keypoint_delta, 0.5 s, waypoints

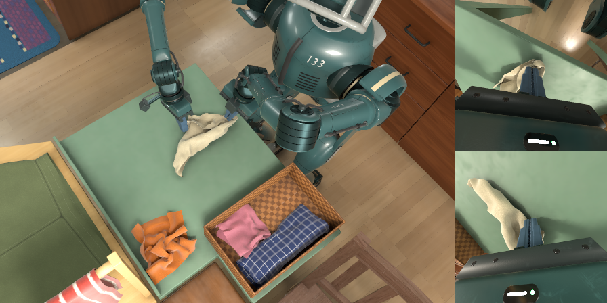R -84 1185 628, 20 94 -27, -56 34 75, 2. L 56 1181 667, -27 96 -2, 70 18 -69, 2. Base. Camera 1212, 4 91 42, 100 -4 0

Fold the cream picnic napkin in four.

R500491500503498497497501503 L499499497500499505506501498
